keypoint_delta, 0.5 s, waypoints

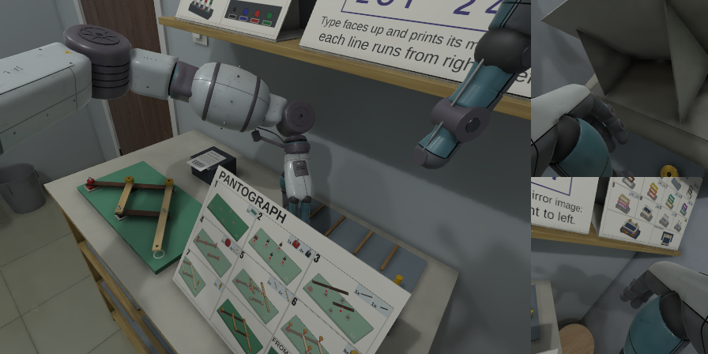R 192 87 174, 0 100 -1, 100 0 7, 119, tips 21 -14 152, 30 130 154, 6 130 155. L 95 518 552, -1 100 0, -24 0 97, 36, tips 21 -30 153, 34 -86 154, 9 -86 154. Base. Camera 609, 3 58 81, 100 -6 0

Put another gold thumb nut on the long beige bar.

R500500500500499500500499500t500500500 L674515384504501495502501504t500500500i500499500m500500500 B500500500
